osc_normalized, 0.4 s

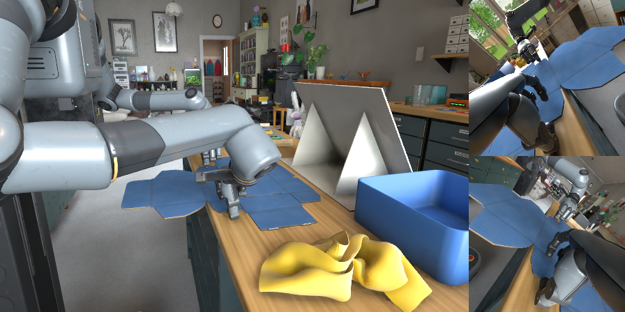R 395 -164 805, 2 24 -97, 5 97 24, 23, tips 17 20 107, 26 74 109, 6 44 75, -13 40 67. L 404 133 805, 1 -23 -97, -3 97 -23, 24, tips 18 -19 106, 27 -75 109, 6 -44 75, -13 -40 67. Base. Camera 250 -754 1096, 25 93 -27, 96 -27 -1

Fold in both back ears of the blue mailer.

[-0.003, 0.055, 0.014, 0.000, 0.000, 0.000, 0.43, 0.000, -0.019, 0.001, 0.000, 0.000, 0.000, 0.000, 0.000, 0.000, 0.000, 0.000, 0.000, -0.003, -0.056, 0.017, 0.000, 0.000, 0.000, 0.46, 0.000, 0.002, 0.007, 0.000, 0.000, 0.000, 0.000, 0.000, 0.000, 0.000, 0.000, 0.000, 0.000, 0.000, 0.000]
